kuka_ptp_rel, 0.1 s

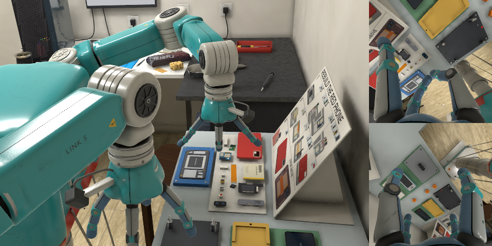R joints 102 95 -69 127 121 -98 -33, 316 -328 285, 0 0 -100, 0 100 0, 126, tips 0 -73 123, 72 0 123, 0 72 123, -72 0 123. L joints 106 34 -80 88 -72 88 -18, 447 38 211, 0 0 -100, -5 -100 0, 0, tips 0 8 120, 90 0 114, 0 -5 118, -90 0 114. Torso joints 410. Base. Camera 411 -782 687, -4 89 -45, 100 3 -5

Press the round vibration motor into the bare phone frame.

L: PTP_REL {A1 -2.31, A2 1.18, A3 -1.11, A4 2.06, A5 -2.08, A6 -1.93, A7 -0.68}
L: GRIP(13.6)
L: SET_index({index_x 2.3, index_y 0.0, index_z -2.0})
L: SET_ring({ring_x -2.3, ring_y 0.0, ring_z -2.0})
